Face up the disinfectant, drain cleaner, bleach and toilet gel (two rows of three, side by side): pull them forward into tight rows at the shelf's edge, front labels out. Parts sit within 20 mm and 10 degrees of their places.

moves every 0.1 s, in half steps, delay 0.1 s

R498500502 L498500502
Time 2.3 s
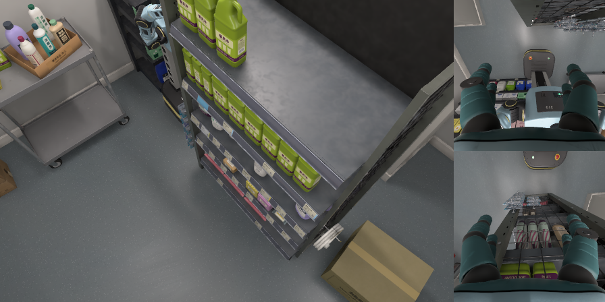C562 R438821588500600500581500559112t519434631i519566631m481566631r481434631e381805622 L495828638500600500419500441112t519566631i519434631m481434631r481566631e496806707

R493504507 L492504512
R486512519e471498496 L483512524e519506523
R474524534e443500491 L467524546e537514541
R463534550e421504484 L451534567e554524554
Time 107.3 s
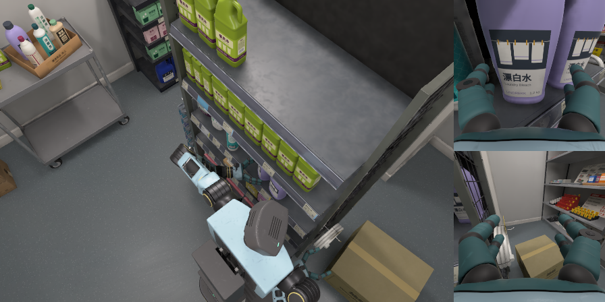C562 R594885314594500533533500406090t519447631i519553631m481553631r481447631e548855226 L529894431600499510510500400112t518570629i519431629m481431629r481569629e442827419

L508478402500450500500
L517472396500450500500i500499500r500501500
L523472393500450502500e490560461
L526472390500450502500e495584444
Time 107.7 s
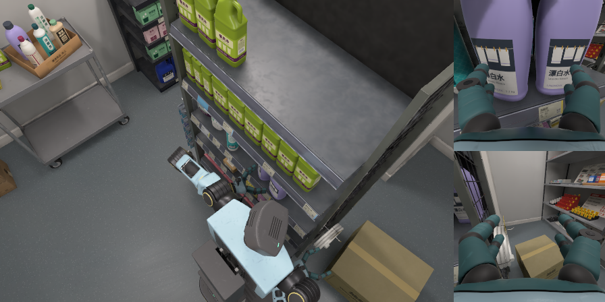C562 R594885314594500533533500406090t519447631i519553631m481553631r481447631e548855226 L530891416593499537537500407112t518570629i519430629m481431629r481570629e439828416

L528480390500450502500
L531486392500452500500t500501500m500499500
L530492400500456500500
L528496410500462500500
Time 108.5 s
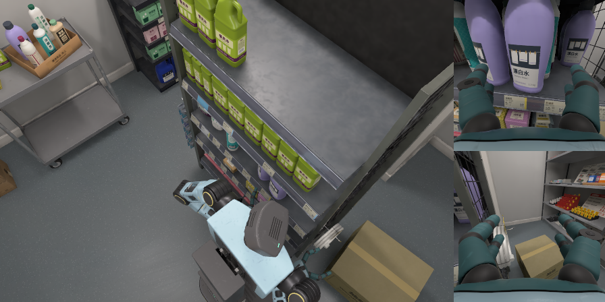C562 R594885314594500533533500406090t519447631i519553631m481553631r481447631e548855226 L537888388567500574574500433112t518571629i519430629m481429629r481570629e442858388

L503500493500498500500
hold
hold
hold
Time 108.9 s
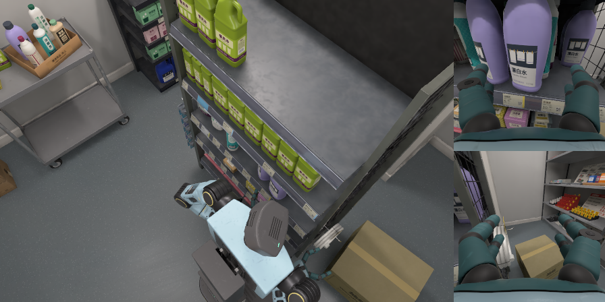C562 R594885314594500533533500406090t519447631i519553631m481553631r481447631e548855226 L538887387565500576576500435112t518571629i519430629m481429629r481570629e443860385

L511500516
L523502530
L537512550
L547524558
L552536563e537516519
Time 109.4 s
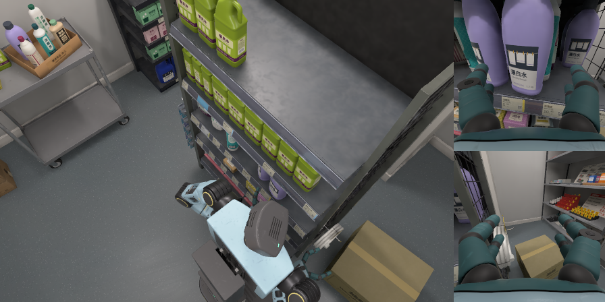C562 R594885314594500533533500406090t519447631i519553631m481553631r481447631e548855226 L541888391566500576576500434112t518571629i519430629m481429629r481570629e444860386

L551540561e539518519
L548532555
L543520548
L534508538
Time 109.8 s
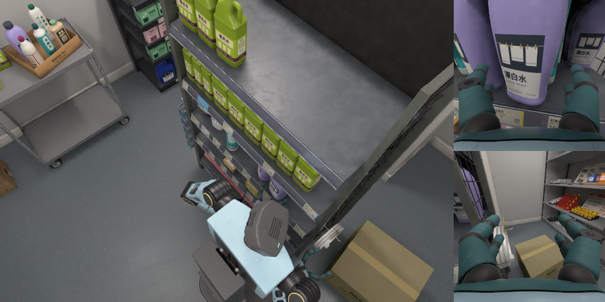C562 R594885314594500533533500406090t519447631i519553631m481553631r481447631e548855226 L549894400565499576576500435112t518571629i519430629m481429629r481570629e450863389

L528502529
L518500519
hold
hold
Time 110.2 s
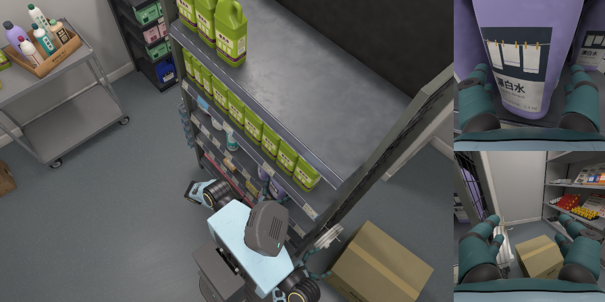C562 R594885314594500533533500406090t519447631i519553631m481553631r481447631e548855226 L554895406565500576576500435112t518571629i519430629m481429629r481570629e453864390

Lt500491502i500508502m500509502r500493502
Lt500484502i500514502m500515502r500487502
Lt500487502i500512502m500513502
Lt500488500i500504501m500504501r500486501
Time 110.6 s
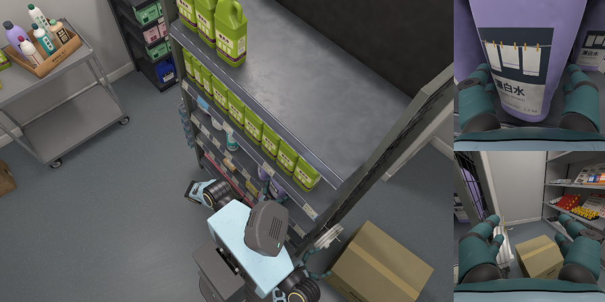C562 R594885314594500533533500406090t519447631i519553631m481553631r481447631e548855226 L554895406565500576576500435111t518563631i519435630m481436631r481565630e453864390

Lt500490500i500499501m500498501r500488500
Lt500496501i500510503m500510503r500494502
Lt500496501i500517503m500517503r500493502
L498494500t500494501i500522503m500522502r500491502
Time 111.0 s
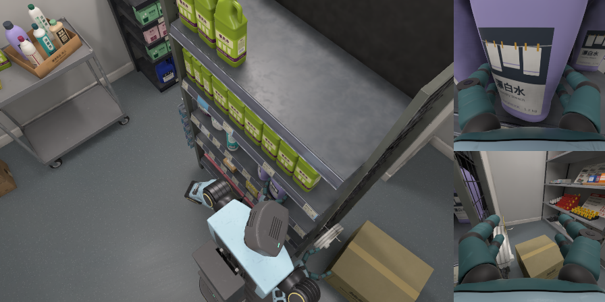C562 R594885314594500533533500406090t519447631i519553631m481553631r481447631e548855226 L554895406565500576576500435101t518553631i519436630m481437631r481552631e453864390

L500488500t500492501m500519502
L502486498t500489501r500487501
Lt501488501m500517502r500484501
Lt501487501i500518502m500517502r500482501
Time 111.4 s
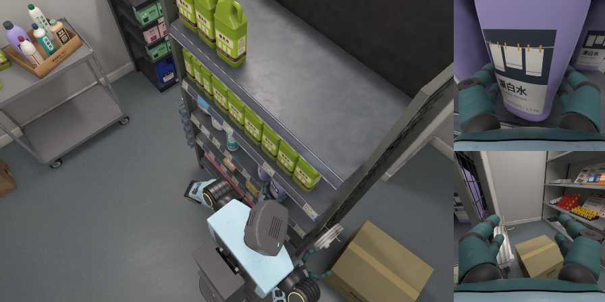C562 R594885314594500533533500406090t519447631i519553631m481553631r481447631e548855226 L554894406565501576576500435097t518555631i519442631m481443631r481554632e453864391

Lt501487501i500520502m500518502r500482501
L500494500t501487502i500522502m500520502r500480501
Lt500486502i500524502m500522502r500479501
L494494493t500485502i500525502m500523502r500477501
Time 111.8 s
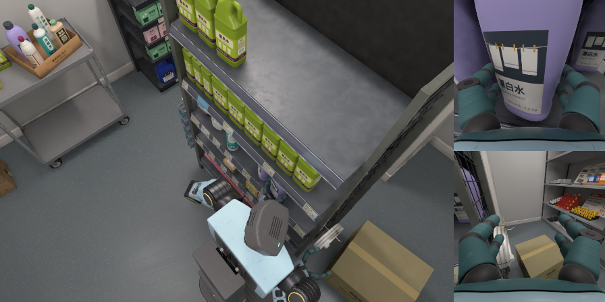C562 R594885314594500533533500406090t519447631i519553631m481553631r481447631e548855226 L554894406565501576576500435095t518553631i519442631m481443631r481553632e453864391

L480496484t500484501i500526502m500525502r500476501
L457496472502502500500t501483501i500528502m500526501r500474500
L432498465t501484500i500528501m500527500r500474499
L405498473500504500500t501484500i500527501m500525500r500474499
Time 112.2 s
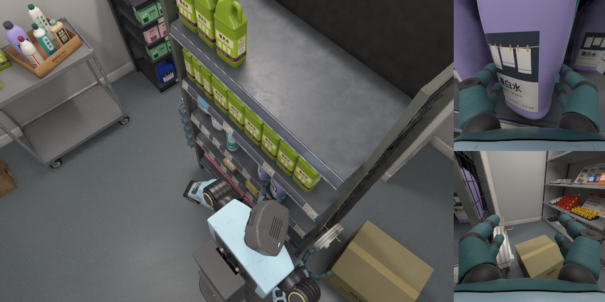C562 R594885314594500533533500406090t519447631i519553631m481553631r481447631e548855226 L552893404566500575575500434089t518550632i519445632m481447632r481551632e451863390

L383500496t500487499i500516498m500516498r500480497e436436536
L373502526500504500500t500487497i500513496m500514496r500486496e438418554
L377502558t500498499i500496498m500497499r500504499e449408568
L391502586500504500500t500510500i500486500m500486500r500516501
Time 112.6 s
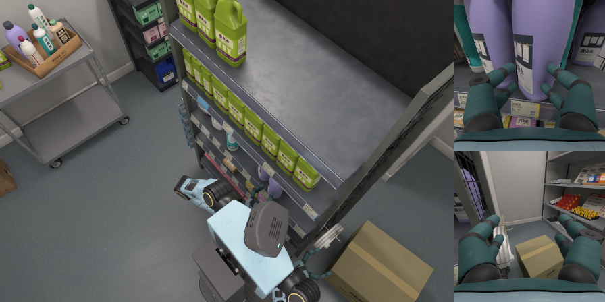C562 R594885314594500533533500406090t519447631i519553631m481553631r481447631e548855226 L535893402568500574574500432044t519532631i519472632m481472631r481525630e441854395

L412502606500504500500t500519501i500479501m500479501r500523502
L442500585r500517500
hold
L488500521t500502500
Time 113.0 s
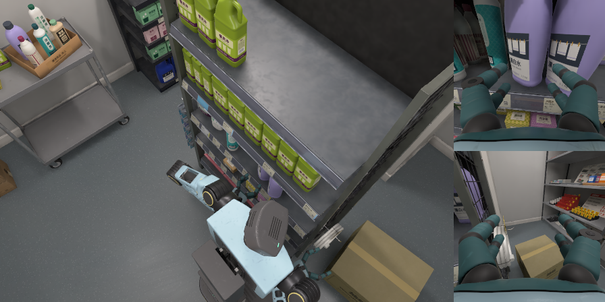C562 R594885314594500533533500406090t519447631i519553631m481553631r481447631e548855226 L520893416570500571571500430073t519545631i519456632m481457631r481543632e436839406

Lr500502500
hold
L500500498500500500500m500499500
R505500495500494500500 L494496493
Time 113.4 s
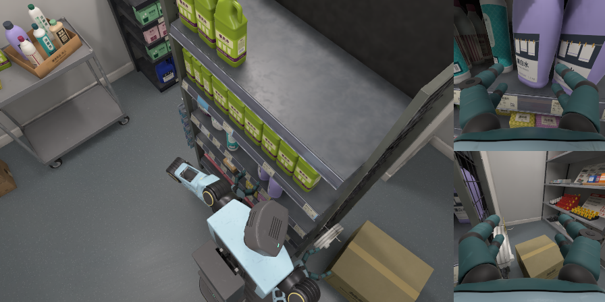C562 R594885314594500533533500406090t519447631i519553631m481553631r481447631e548855226 L519893419570500572572500430078t519547631i519453632m481453631r481548631e436838407

R510500488500488500500 L489490486
R516500480500476500500 L481476479
R521500473500468500500t500501500m500499500r500501500 L481460477
R526500466500460500500 L479458476
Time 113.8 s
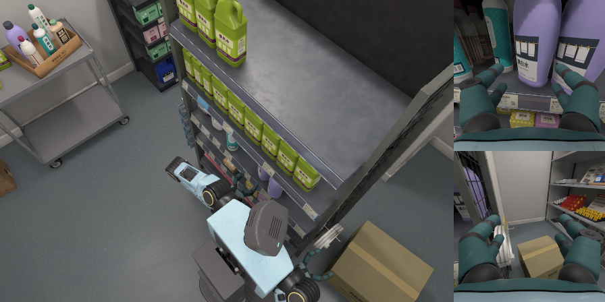C562 R595885312591500541541500409090t519447631i519553631m481553631r481447631e551853223 L517891417570500572572500430078t519547631i519453632m481453631r481548631e436836408

R529502463500456500500t500502500i500499500 L479466476
R531502463500454500500t500504501i500494501m500495501r500505501 L482480481
R531504463500452500500t500501500i500499500m500499500r500501500
R532504465500452500500t500503500i500495500m500496500r500505500
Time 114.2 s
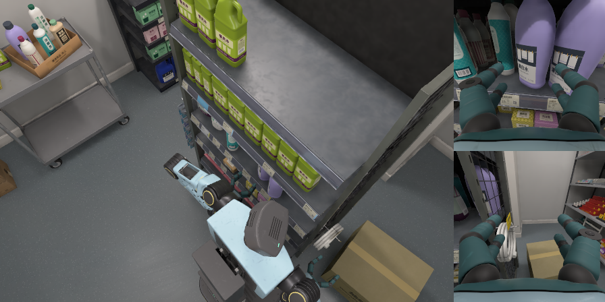C562 R599886307579500562562500421085t519450631i519550631m481551632r481449631e567840215 L514886413570501572572500430078t519547631i519453632m481453631r481548631e435832409

R532506465500452500500t500500499i500500499m500501500r500500499 L500498498
R534506464500452500500t500503500i500496500m500497500r500504500
R534508464500452500500t500501500i500501500m500500499r500499500
R534508464500452500500t500500501
